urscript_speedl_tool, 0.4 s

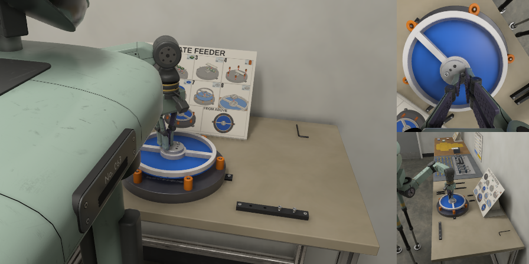R -67 487 903, 0 100 0, -80 0 -60, 9. Base. Camera 589, 2 45 89, 100 -4 0

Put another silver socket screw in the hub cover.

speedl(in_tool([0.004, -0.012, -0.002, -0.02, 0.00, 2.13]), a=5)
rq_move(243)
set_base([0.000, 0.000, 0.000])
